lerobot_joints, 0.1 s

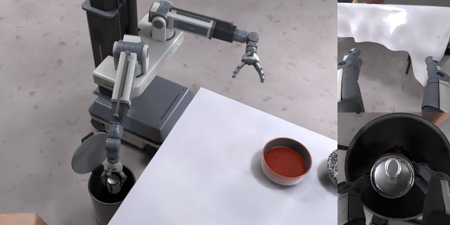R joints 70 67 82 0 -50 90, 232 -677 364, 10 -29 -95, -94 -34 0, 58, tips 0 -40 145, 12 36 147, -12 36 147. L joints 13 84 98 77 -83 -5, 629 58 680, 31 -92 -24, -95 -31 -2, 126, tips 0 75 145, 12 -74 147, -12 -74 147. Torso joints 279. Camera 983 -1529 2273, -29 57 -77, 88 48 2
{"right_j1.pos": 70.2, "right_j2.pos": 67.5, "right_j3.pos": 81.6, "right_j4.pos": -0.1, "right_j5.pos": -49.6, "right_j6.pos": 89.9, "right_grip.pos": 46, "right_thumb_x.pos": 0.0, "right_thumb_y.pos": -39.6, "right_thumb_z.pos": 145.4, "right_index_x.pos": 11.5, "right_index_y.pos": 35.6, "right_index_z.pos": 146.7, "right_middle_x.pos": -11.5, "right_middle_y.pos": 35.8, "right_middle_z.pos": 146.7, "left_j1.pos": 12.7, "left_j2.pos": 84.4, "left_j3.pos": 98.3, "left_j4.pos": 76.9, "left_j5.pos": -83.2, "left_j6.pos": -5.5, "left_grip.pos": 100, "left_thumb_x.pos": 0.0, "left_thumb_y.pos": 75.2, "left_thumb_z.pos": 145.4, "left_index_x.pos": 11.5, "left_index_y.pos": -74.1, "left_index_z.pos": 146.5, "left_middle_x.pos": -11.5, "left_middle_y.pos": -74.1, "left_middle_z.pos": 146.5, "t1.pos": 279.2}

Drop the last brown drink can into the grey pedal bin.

{"right_j1.pos": 70.1, "right_j2.pos": 67.6, "right_j3.pos": 80.8, "right_j4.pos": -0.2, "right_j5.pos": -49.7, "right_j6.pos": 90.1, "right_grip.pos": 34, "right_thumb_x.pos": 0.0, "right_thumb_y.pos": -21.6, "right_thumb_z.pos": 142.4, "right_index_x.pos": 11.5, "right_index_y.pos": 22.1, "right_index_z.pos": 144.6, "right_middle_x.pos": -11.5, "right_middle_y.pos": 21.3, "right_middle_z.pos": 144.4, "left_j1.pos": 12.7, "left_j2.pos": 84.4, "left_j3.pos": 98.3, "left_j4.pos": 76.9, "left_j5.pos": -83.2, "left_j6.pos": -5.5, "left_grip.pos": 100, "left_thumb_x.pos": 0.0, "left_thumb_y.pos": 75.2, "left_thumb_z.pos": 145.4, "left_index_x.pos": 11.5, "left_index_y.pos": -74.1, "left_index_z.pos": 146.5, "left_middle_x.pos": -11.5, "left_middle_y.pos": -74.1, "left_middle_z.pos": 146.5, "t1.pos": 279.3}
